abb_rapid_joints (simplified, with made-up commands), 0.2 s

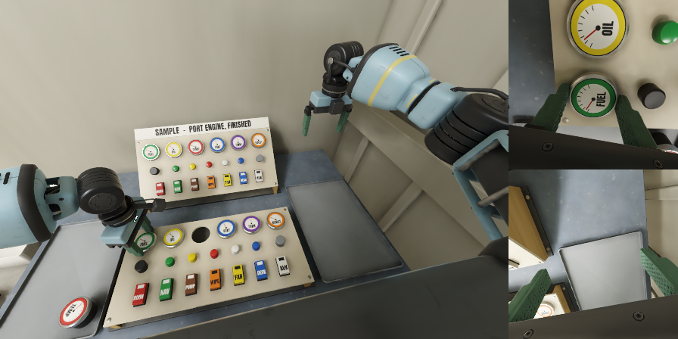R joints 105 36 -83 56 -93 98 21, 603 -343 1092, 1 0 -100, -1 -100 0, 110. L joints 103 48 -110 112 84 -72 -37, 414 229 933, -1 -1 -100, -98 20 1, 56. Torso joints 499. Base. Head -11 44. Camera 117 -17 1428, 71 -14 -69, -20 -98 0
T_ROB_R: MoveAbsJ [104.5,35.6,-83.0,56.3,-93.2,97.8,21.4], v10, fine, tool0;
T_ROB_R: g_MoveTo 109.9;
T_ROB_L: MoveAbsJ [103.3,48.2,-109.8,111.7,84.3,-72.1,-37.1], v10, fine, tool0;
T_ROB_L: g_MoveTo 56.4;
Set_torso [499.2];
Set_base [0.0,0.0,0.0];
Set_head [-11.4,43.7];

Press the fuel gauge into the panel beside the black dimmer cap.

T_ROB_R: MoveAbsJ [104.7,34.9,-83.1,55.0,-93.3,97.8,20.9], v40, fine, tool0;
T_ROB_L: MoveAbsJ [101.6,47.5,-110.4,110.1,83.1,-70.7,-37.5], v60, fine, tool0;
T_ROB_L: g_MoveTo 42.5;
Set_torso [498.3];
Set_head [-11.4,43.6];
